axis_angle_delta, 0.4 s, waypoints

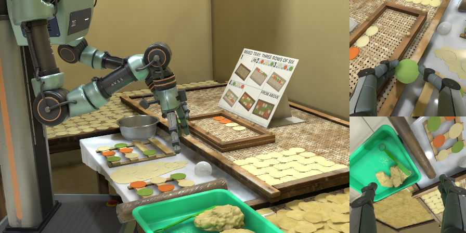R 452 -259 229, 20 0 -98, 0 100 0, 126, tips 0 -75 146, 12 74 147, -12 74 147. L 394 301 124, 59 -26 -77, -54 -83 -13, 44, tips 0 31 145, 12 -26 146, -12 -34 147. Base. Camera 599 -1537 653, -12 96 -27, 99 11 -5

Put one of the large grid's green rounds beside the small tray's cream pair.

right position: 0.0 0.0 0.0; middle: 0.0 0.0 0.0
left position: 15.3 -0.4 0.4; rotation: 0.01 0.00 1.00 24.1; gripper: 2.9; thumb: 0.0 -0.5 -0.1; index: 0.0 0.0 0.0; middle: 0.0 0.9 -0.1
base: 0.0 0.0 0.0
